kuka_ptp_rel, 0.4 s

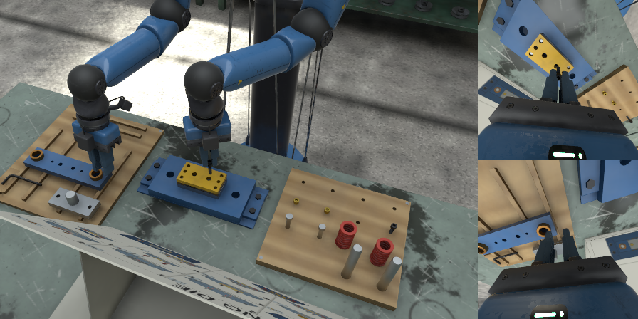R joints 13 13 86 2 -89 1, 546 -315 67, 18 -1 -98, 24 97 4, 20. L joints -34 25 76 0 -101 59, 501 -64 109, 0 0 -100, -43 90 0, 11. Torso joints 825. Base. Camera 1111 138 842, -64 -14 -75, -22 98 1

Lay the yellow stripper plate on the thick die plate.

R: PTP_REL {A1 8.36, A2 3.48, A3 -5.91, A4 1.85, A5 5.62, A6 21.86}
L: PTP_REL {A1 -5.04, A2 5.37, A3 -9.08, A4 -0.06, A5 3.66, A6 1.04}
L: GRIP(0.0)
